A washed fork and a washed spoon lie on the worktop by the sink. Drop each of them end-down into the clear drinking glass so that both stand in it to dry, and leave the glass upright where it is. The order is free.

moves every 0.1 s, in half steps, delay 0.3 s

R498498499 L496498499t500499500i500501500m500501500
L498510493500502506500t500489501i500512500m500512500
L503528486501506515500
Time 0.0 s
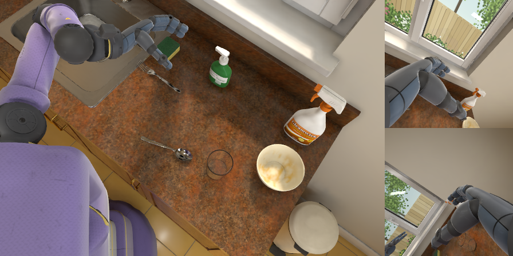C567 R529644242480488597598503520082t517489604i526592607m507592607e476707164 L500624354589536473474494404083t517511604i526408607m507408607e418651392

L507550479500508523500t500485501i500511500m500511500
L509566474500510530500t500487500i500511500m500511500
L508576469501512534500t500487500i500512500m500512500
R497496497 L508578469502514537500t500487500i500512500m500512500
L510578470502514539500t500489500i500512500m500512500
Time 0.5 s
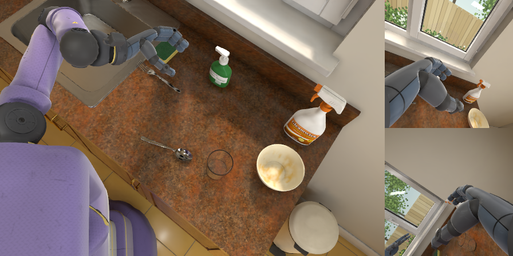C567 R529644242480488597598503520082t517489604i526592607m507592607e476707164 L501631352584545470471491405065t517500605i526419607m507419607e421653391

L510576470500514536500t500497500i500502500m500501500e538514488
L510578470500512536500t501488498i500509498m500504499e533510490
L510578472500512536500t500498500i500504500m500504500e536516489
L510578470502514537500t500501500i500502500m500501500e538514488
L512578470502514537500t500491498i500509498m500505499e539514486
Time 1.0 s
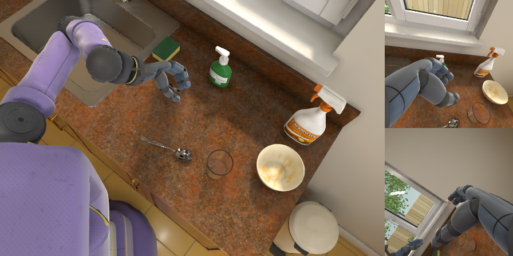C567 R529644242480488597598504520082t517489604i526592607m507592607e477707164 L504655343558572461464480409033t517483606i526434607m507434607e430659389

L512578472500512536500t499500500i500501500m500501500e537510485
L509582474500512536500t501490498i500508498m500504499e537514483
L509582474500512536500t500505501i500498501m500498501e537512483
L511580474500514536500e541516478
L510580476500514536500e542514476
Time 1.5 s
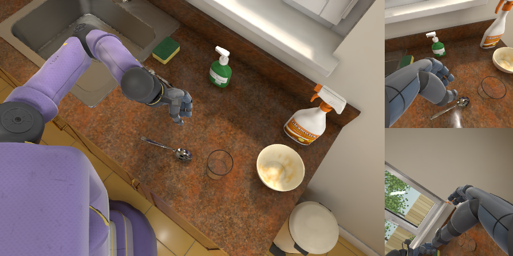C567 R529644242480488597598503520082t517489604i526592607m507592607e476707164 L507678336525587456462467413020t517476605i526441606m507441606e439662386

L509582480503512535500i500499500m500499500e540516476
L505572485501510528500e533518478
L502558488500508519500
L500536494501504511500
hold
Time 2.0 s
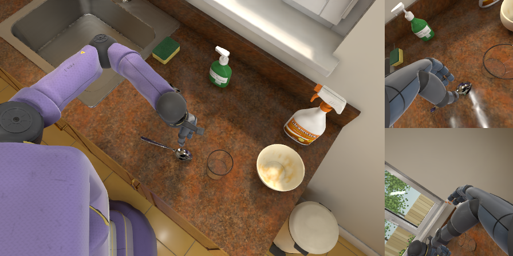C567 R529644242480488597598503520082t517489604i526592607m507592607e476707164 L509701330489589456465456418025t517480605i526439607m507439607e450666381

hold
L498496499
hold
hold
L498494499
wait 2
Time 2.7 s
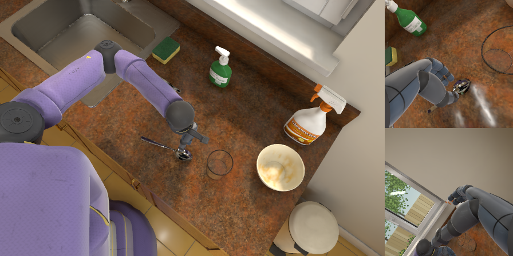C567 R529644242480488597598503520082t517489604i526592607m507592607e477707164 L509708329482588457466453418025t517480605i526439606m507439606e453669378

L496500499
L500520500
L502540501
L502548501
L500546500
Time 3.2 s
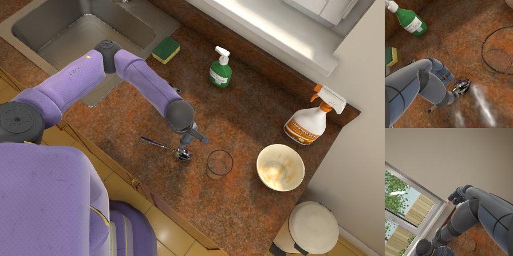C567 R529644242480488597598503520082t517489604i526592607m507592607e477707164 L509708329482588457466453418025t517480605i526439606m507439606e452669378

L498538499
L498526499
hold
L498502499
hold
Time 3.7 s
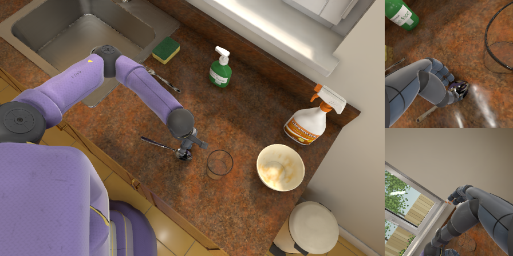C567 R529644242480488597598503520082t517489604i526592607m507592607e477707164 L510720329482588457466453418025t517480605i526439606m507439606e451674378

hold
Lt500495500i500503501m500503501
hold
Lt500495500i500504500m500504500
Lt500496500i500505500m500505500
Lt500496500i500505500m500505500
hold
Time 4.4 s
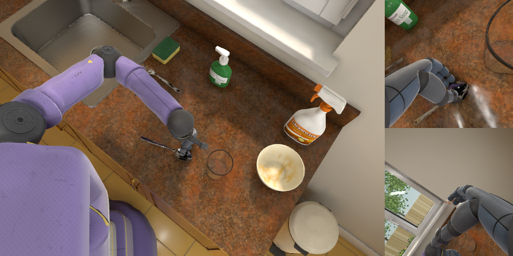C567 R529644242480488597598503520082t517489604i526592607m507592607e477707164 L510721329482588457466453418019t517477605i526443606m507443606e451674378

Lt500496500i500504500m500504500
Lt500496500i500505500m500505500
Lt500496500
Lt500496500i500505500m500505500
Lt500496500i500504500m500504500
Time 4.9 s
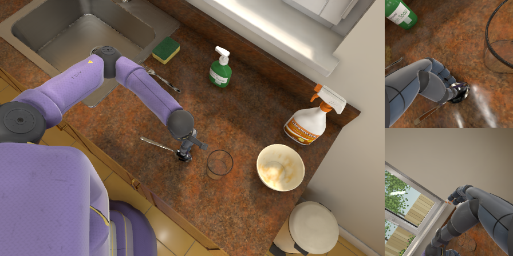C567 R529644242480488597598503520082t517489604i526592607m507592607e477707164 L510722329482588457466453418006t517472605i526450606m507450606e451674378

Lt500496500i500501500
Lt500495498i500503498m500501499
Lt501488495i500507496m500503498
Lt501484493i500511494m500506497
hold
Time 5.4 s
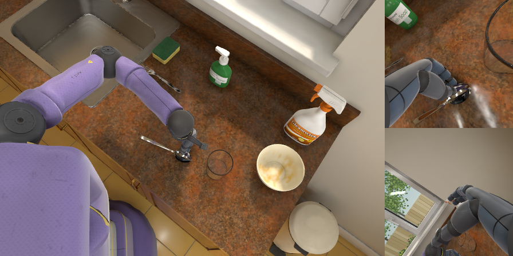C567 R529644242480488597598503520082t517489604i526592607m507592607e477707164 L510722329482588457466453418000t517468606i526454607m507454607e451674378

L499500497t501485494i500511494m500506497
hold
L498500499
L498502499
hold
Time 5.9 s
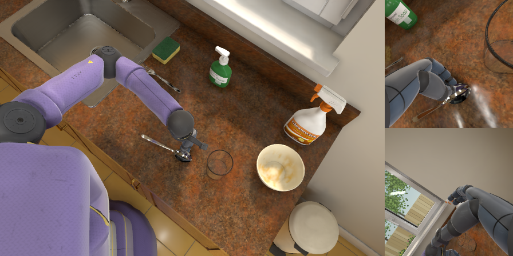C567 R529644242480488597598503520082t517489604i526592607m507592607e477707164 L510722329482588457466453418000t517466605i526455606m507455606e451674378

hold
hold
L501476496
L508450494499498496500
L523422493494496485500
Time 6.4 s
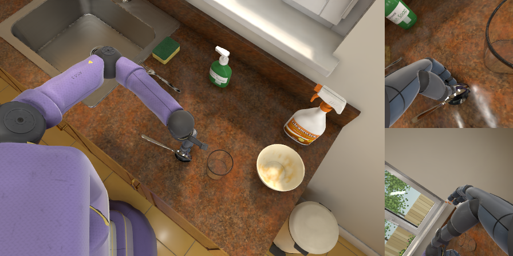C567 R529644242480488597598503520082t517489604i526592607m507592607e477707164 L510722329482588457466453418000t517466605i526455606m507455606e451675377

L534404493491492476500
L545398492491490470500e512468502
L551402488490490467500e518470496
L556408483488488466500e519478494
L556414483488488466500
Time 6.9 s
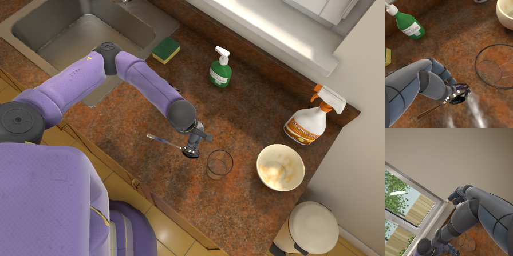C567 R529644242480488597598503520082t517489604i526592607m507592607e477707164 L516705328495588453464454419000t517466605i526455606m507455606e453671378

L556418483489488464500
L553424482489488464500
L551432481489488464500
L549438481489490464500
L548444483487490464500
